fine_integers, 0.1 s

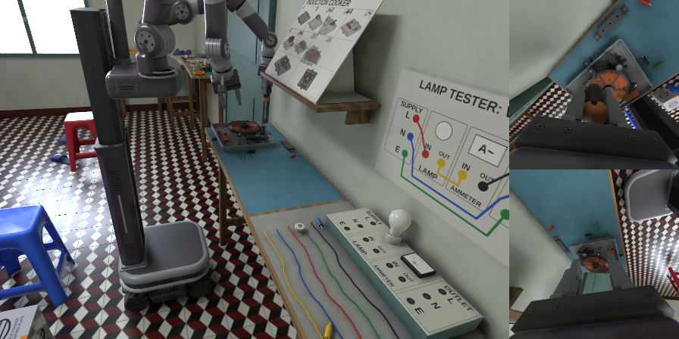R 311 -227 269, 30 32 -90, -95 18 -25, 48. L 549 43 236, -1 -1 -100, -79 -61 1, 33. Base. Camera 40 -1300 603, 29 82 -49, 95 -31 5
31129,-22666,26889,-17617,20281,696,4829,54927,4313,23561,28148,-13752,-31,3278,0,0,0

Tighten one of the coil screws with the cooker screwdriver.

31098,-22667,26889,-17606,20296,691,4829,55268,4531,23565,28463,-13296,-25,2288,0,-15,0
